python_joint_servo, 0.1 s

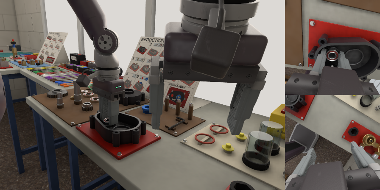R joints 55 14 20 109 27 42 -117, 308 -431 1057, 23 19 -95, 65 -76 0, 94. L joints -40 43 20 86 -1 31 42, 396 -93 918, 1 0 -100, 1 -100 0, 34. Torso joints 776. Base. Camera 82 -561 1168, 66 69 -30, 73 -69 3
right.servo_j([0.965, 0.239, 0.348, 1.910, 0.465, 0.728, -2.039])
right.gripper.move(0.094)
left.servo_j([-0.701, 0.756, 0.348, 1.493, -0.015, 0.538, 0.725])
left.gripper.move(0.034)
torso.move(0.776)
base.move(0.000, 0.000, 0.000)

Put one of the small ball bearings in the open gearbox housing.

right.servo_j([0.964, 0.240, 0.347, 1.910, 0.464, 0.729, -2.037])
left.servo_j([-0.700, 0.760, 0.347, 1.489, -0.015, 0.541, 0.724])
left.gripper.move(0.044)
